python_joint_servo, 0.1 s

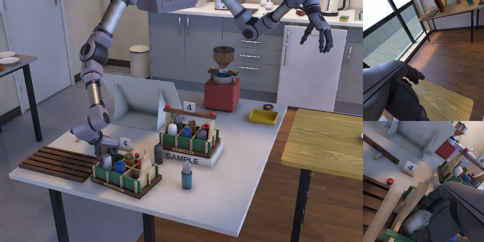R joints -3 40 53 77 -86 -135, 203 -523 96, -1 0 -100, -18 98 1, 32, tips 15 22 124, 22 70 125, 5 69 125, -12 43 56, -28 40 51. L joints 31 20 103 34 -100 5, 573 328 478, -9 -16 -98, -98 16 7, 96, tips 15 12 123, 26 -105 124, 5 -106 125, -16 -106 122, -40 -102 103. Torso joints 678. Base. Camera 1451 -1248 966, -66 60 -44, 68 74 -1
right.servo_j([-0.055, 0.706, 0.933, 1.343, -1.499, -2.364])
right.gripper.move(0.032)
right.move_thumb(0.015, 0.022, 0.124)
right.move_index(0.022, 0.070, 0.125)
right.move_middle(0.005, 0.069, 0.125)
right.move_ring(-0.012, 0.043, 0.056)
right.move_little(-0.028, 0.040, 0.051)
left.servo_j([0.542, 0.358, 1.800, 0.591, -1.742, 0.086])
left.gripper.move(0.096)
left.move_thumb(0.015, 0.012, 0.123)
left.move_index(0.026, -0.105, 0.124)
left.move_middle(0.005, -0.106, 0.125)
left.move_ring(-0.016, -0.106, 0.122)
left.move_little(-0.040, -0.102, 0.103)
torso.move(0.678)
base.move(0.000, 0.000, 0.000)

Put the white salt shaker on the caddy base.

right.servo_j([-0.028, 0.691, 0.890, 1.317, -1.496, -2.386])
right.gripper.move(0.017)
right.move_thumb(0.016, 0.040, 0.121)
right.move_index(0.022, 0.061, 0.123)
right.move_middle(0.005, 0.061, 0.123)
right.move_ring(-0.012, 0.042, 0.056)
right.move_little(-0.027, 0.040, 0.051)
left.servo_j([0.541, 0.358, 1.800, 0.592, -1.742, 0.087])
